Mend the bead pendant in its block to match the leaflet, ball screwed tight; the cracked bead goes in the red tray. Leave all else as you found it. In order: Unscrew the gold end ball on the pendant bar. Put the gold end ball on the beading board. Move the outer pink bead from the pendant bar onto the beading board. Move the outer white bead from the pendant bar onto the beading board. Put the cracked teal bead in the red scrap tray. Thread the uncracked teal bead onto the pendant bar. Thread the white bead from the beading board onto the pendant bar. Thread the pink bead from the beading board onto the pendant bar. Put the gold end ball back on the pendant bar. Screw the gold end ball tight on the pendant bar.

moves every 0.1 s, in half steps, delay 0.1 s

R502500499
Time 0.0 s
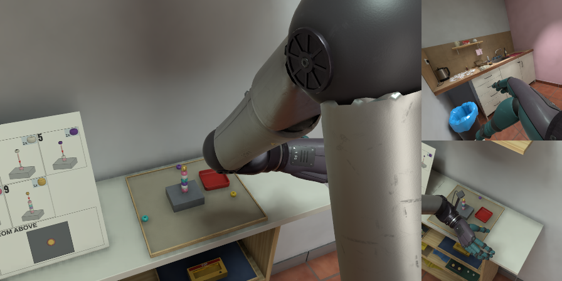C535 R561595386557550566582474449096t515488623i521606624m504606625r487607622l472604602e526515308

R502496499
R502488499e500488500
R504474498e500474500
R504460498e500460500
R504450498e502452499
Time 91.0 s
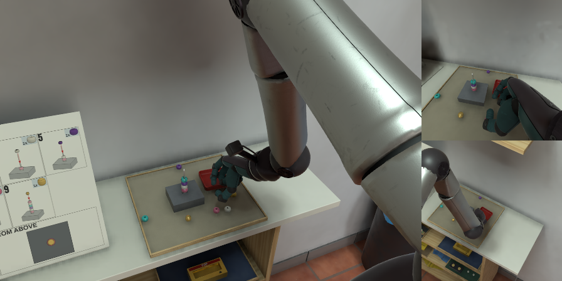C535 R504638404451586488476500597014t517526606i517567607m507543574r490540566l479539559e518515358

R448448530499494503500
R472468516501496502500
hold
R498494501
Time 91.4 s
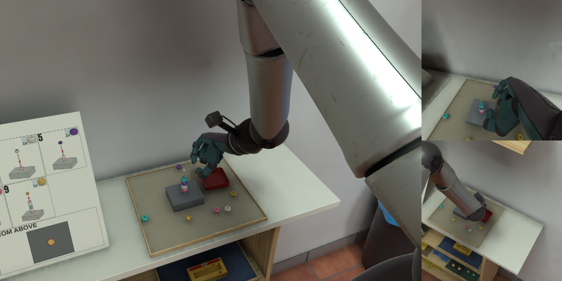C535 R494628410450585485471500596014t517527607i517567608m507543575r490540566l479539560e517508354

hold
hold
R491516496
R480534492
R472546489
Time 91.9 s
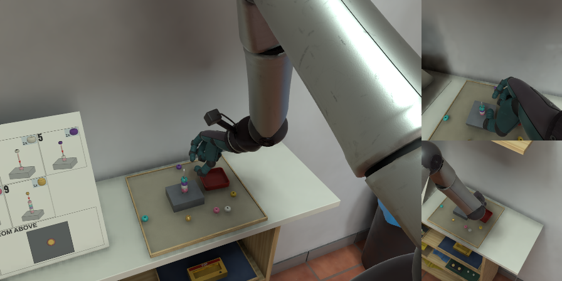C535 R493628411450585485471500596014t517527607i517567608m507543575r490540566l479539560e517508354

R470546490
R478538491
R484528495t501505500i501495500
R491516496
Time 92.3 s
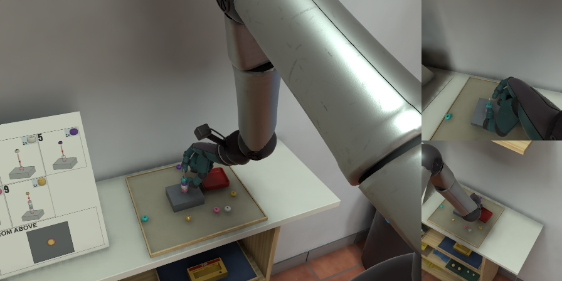C535 R488636409450585485471500596014t517527607i517567608m507543575r490540566l479539560e514514355

R496508497i500495500
R499502498t500502500i500495500
Ri500495500
Rt500502500i501495500
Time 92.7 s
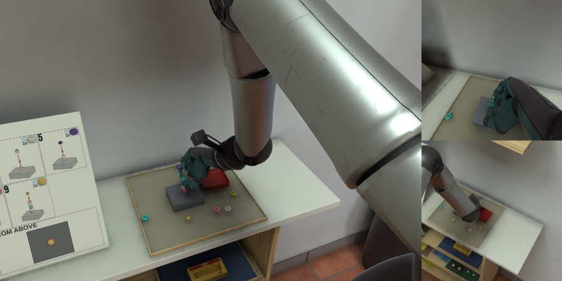C535 R487638409450585485471500596006t518531607i518561608m507543575r490540566l479539560e513516356

Rt500499499i500499499
Rt500502498i500498498m500500498r500500499l500500499
R501498497t501503498i501497498m500500497r500500497l500500497
R501490497m500500497l501500497
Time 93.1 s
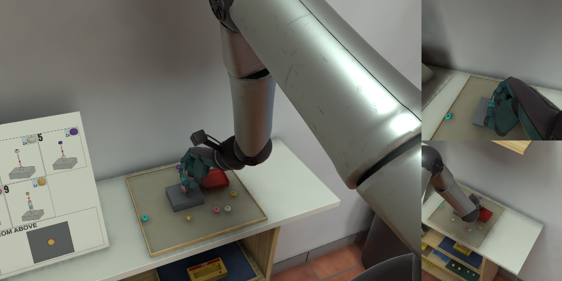C535 R487638409450585485471500596005t517531606i518559607m507543574r490540566l479539559e513516356

R501480497t501504499i501496499m500500497r500500497
R502464499t500504499i501495499m500500497r500500497l501501497
R502452499i500495498m500500497
R502448499m500500497r500500497
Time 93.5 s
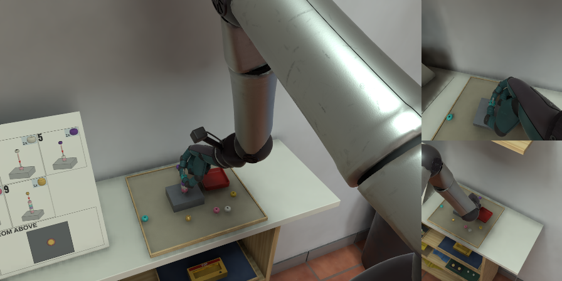C535 R487635409450585485471500596003t518533606i519559608m507543570r490540562l479539556e513514355

R502452499m500500497r500500497l500500498e502464481
R502468499
Rm500500497r500501497l500500498
hold
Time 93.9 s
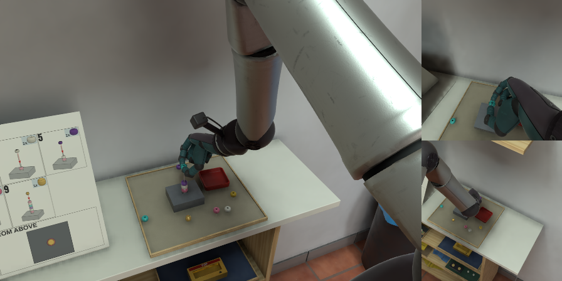C535 R487628409450585485471500596003t518533606i518559608m507543567r491540559l479540553e514507352

hold
R514490511500502500500m500501498r499501499l500501499
R530490525498504501500
R551514544499508503500
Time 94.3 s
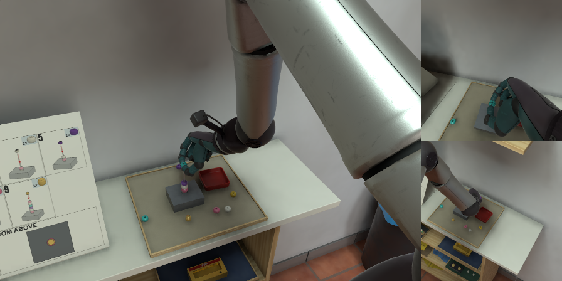C535 R487627409450585485471500596003t518533607i518559608m507544564r490541557l479540552e514507352

R565552555499508503500m500501499r500502499l500501499
R573578562501510502500
R574586564501510502500
R559582551501510502500
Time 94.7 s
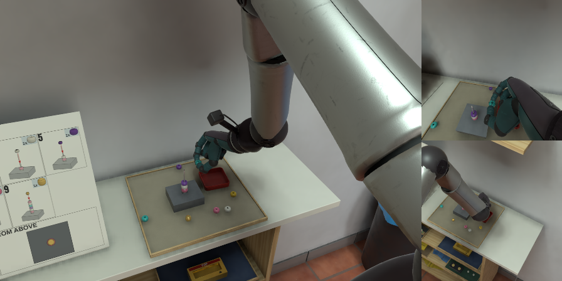C535 R497633418448584487475500597004t518533606i518559608m507545562r490543556l478542551e520515358

R542574535e521584534
R522556518
R511538508t500503498i501496498
R504520500500502500500t500501499i500499499
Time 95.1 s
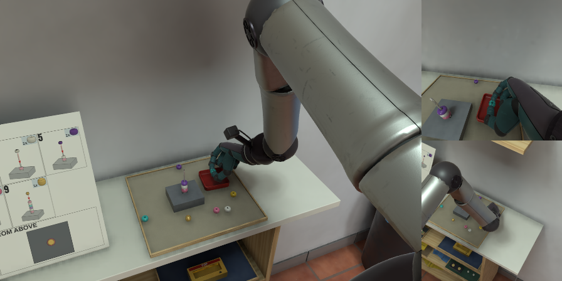C535 R505647426447584489479500598004t518533606i518559608m507545562r490543556l478542550e525529365

Rt500499500i500501500
R501502497t500496502i500503500
Rt500494501i500505499
Rt500495501
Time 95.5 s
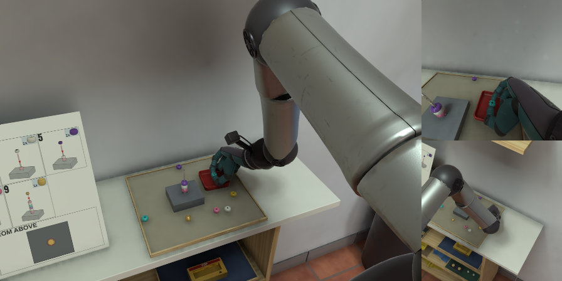C535 R505649426447584489480500598006t518532607i518560608m507545562r490543556l478542550e525531366

Rt500499499i499504500m500499504r500499502l500499501
Rm500499506l501497503
R501494497t499499499i499503501m500499507r500498506l501498505
R498466496i500502500m500500506r500499504
